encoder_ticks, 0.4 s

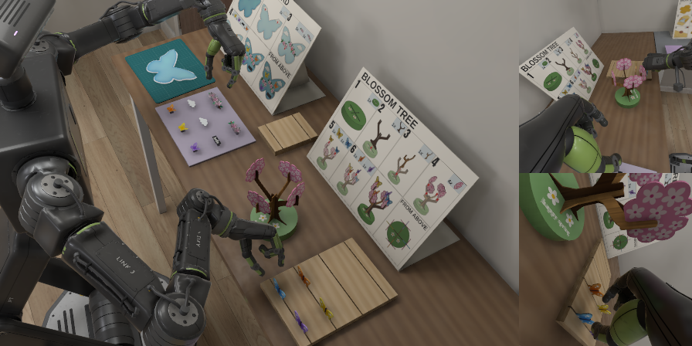R joints 62 59 -88 130 8 -98 51, 437 -318 76, 15 -67 -73, 99 13 8, 19, tips 15 23 124, 15 71 125, 7 43 74, -10 40 66, -22 39 60. L joints 67 43 -42 94 101 -87 8, 463 135 253, -37 -29 -88, -65 76 3, 29, tips 15 -17 124, 15 -77 126, 6 -43 74, -10 -40 66, -21 -39 59. Torso joints 444. Base. Camera 207 -916 1144, 21 62 -76, 94 -33 0
2753,2724,1042,3529,2143,930,2629,19,15,23,124,15,71,125,7,43,74,-10,40,66,-22,39,60,2813,2534,1571,3122,3198,1057,2138,29,15,-17,124,15,-77,126,6,-43,74,-10,-40,66,-21,-39,59,444,0,0,2048

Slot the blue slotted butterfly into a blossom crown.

2726,2745,1030,3505,2107,980,2648,9,15,30,124,15,62,125,7,43,74,-10,40,66,-21,40,60,2813,2534,1571,3122,3198,1057,2138,29,15,-17,124,15,-77,126,6,-43,74,-10,-40,66,-21,-39,59,444,0,0,2048
